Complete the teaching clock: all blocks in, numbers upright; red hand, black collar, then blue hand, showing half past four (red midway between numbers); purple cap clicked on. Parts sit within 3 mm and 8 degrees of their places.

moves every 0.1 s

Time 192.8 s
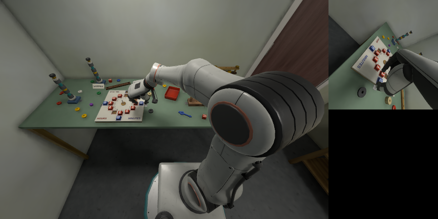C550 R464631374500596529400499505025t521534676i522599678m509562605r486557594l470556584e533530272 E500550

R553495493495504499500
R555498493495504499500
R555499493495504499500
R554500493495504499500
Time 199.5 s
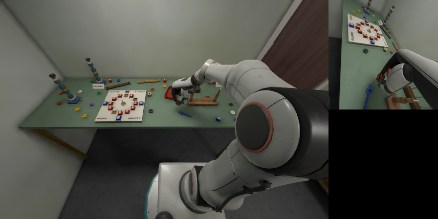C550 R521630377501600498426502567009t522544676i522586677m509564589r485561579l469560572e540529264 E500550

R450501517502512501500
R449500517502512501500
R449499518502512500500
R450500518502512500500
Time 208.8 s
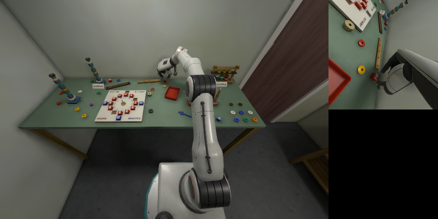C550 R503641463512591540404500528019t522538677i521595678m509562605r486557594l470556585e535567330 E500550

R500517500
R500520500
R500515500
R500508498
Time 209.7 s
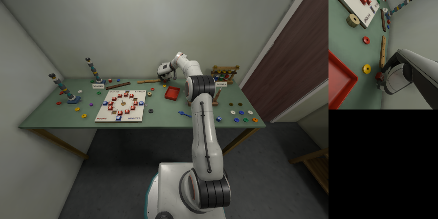C550 R502649463512591541404500528019t522538677i521595678m509562605r486557594l470556585e535568331 E500550

Ri500493500
Rt500505500i501493500
Rt500504500i501493500
Rt499500500i500497499
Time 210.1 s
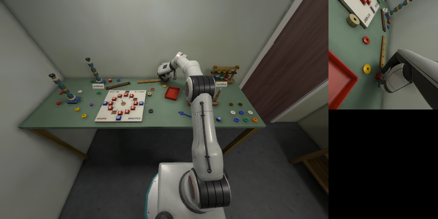C550 R502649463512591541404500528010t522543677i522588679m509562605r486557594l470556585e535568331 E500550

Rt500505498i501492497m500500498r500500498l501500498
Rt501512496i502488495m500499495r500500496l501500496
Rt502516495i502486495r500500496
Ri502487496m500500495r500500496l501501496
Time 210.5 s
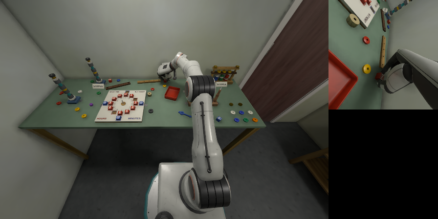C550 R502649463512591541404500528009t521543676i522585678m509562602r486557591l470556582e535568331 E500550

Rm500500495r500500496l501501496
Rr500500496
R501498499m500500496r500501496l500501497
R500491499i502486496m500500496r500501496l500501497
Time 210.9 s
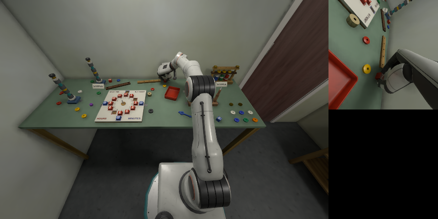C550 R502649463512591541404500528008t522544676i522586678m509562596r486557586l470557577e535568331 E500550

R499482498
R492471491500503500500m500500496r500501496l500501497
R484467482500507500500
R474468473500510499500m500501497r499501497l500501497
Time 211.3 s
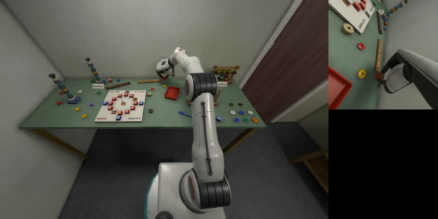C550 R500640460513591540405500531008t522544676i522586678m510562592r486558582l470558574e533561325 E500550

R467476466500513499500
R463484462500514500500m500502498r499502499l500501499
R462489462500514500500
R465494464499514499500
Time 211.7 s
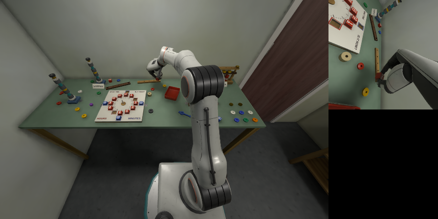C550 R484631444521591537414499551009t522544676i522586678m510564589r486560580l469560572e526547310 E500550

R468496467499513499500r500502499
R469497469500512500500
R469497468500512500500
R470497468499512500500
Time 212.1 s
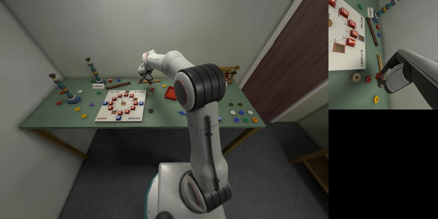C550 R470630430528590532425500567010t522544676i522586678m510564589r486561579l469560572e521542300 E500550

R468497466499513500500
R465497464500515500500
R463496463500515499500
R462496462500515499500
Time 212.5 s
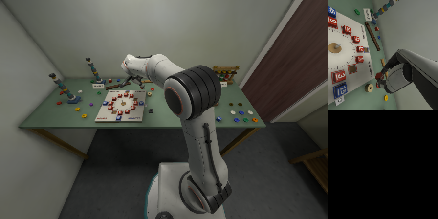C550 R457629417533591526439499579010t522544676i522586678m510564589r486561579l469560572e515540293 E500550

R463496462500515499500
R462497461499516500500
R463497461499516500500
R463498462499515499500
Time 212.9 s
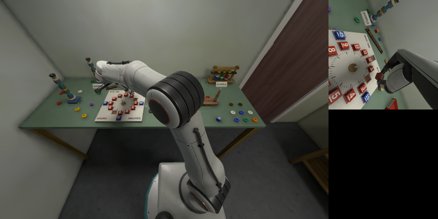C550 R441627400538591518458499591009t522544676i522586678m510564589r486561579l469560572e506542290 E500550

R462499462499515499500
R462502460499516499500
R465508463499515499500
R467512465499513499500
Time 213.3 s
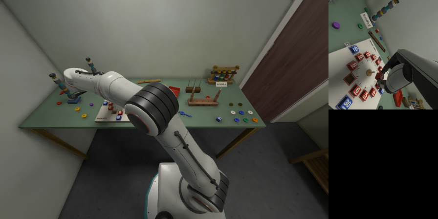C550 R425628383541591510480498598009t522544676i522586678m510564589r486561579l469560572e492549288 E500550

R472515470498512499500
R477516475498510500500
R484519482499507500500
R490520488499504499500
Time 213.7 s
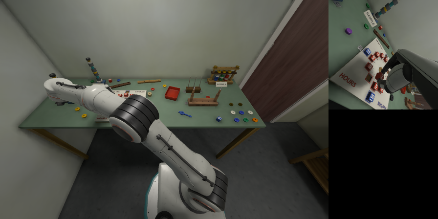C550 R413634371542591502496499600009t522544676i522586678m510564589r486561579l469560572e482558288 E500550

R496518494499503500500
R499513497
R501507499
hold
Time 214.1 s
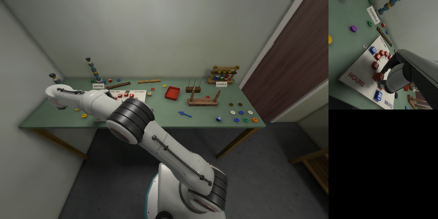C550 R411642368542591500500500600009t522544676i522586678m510564589r486561579l469560572e479561289 E500550

hold
Rt503513497
hold
hold
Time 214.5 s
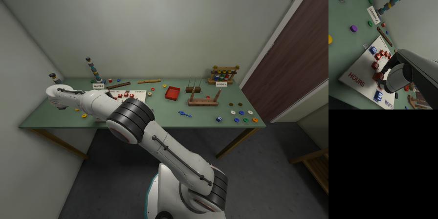C550 R411642369542591500500500600010t523544676i522586678m510564589r486561579l469560572e479561289 E500550

hold
hold
hold
R501502500500499500500
R502504500500498500500
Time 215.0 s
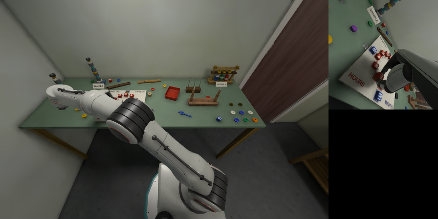C550 R411642369542591500499500600010t523544676i522586678m510564589r486561579l469560572e479561289 E500550

R502505500
R502503500
R501503500t500514496
R501503500
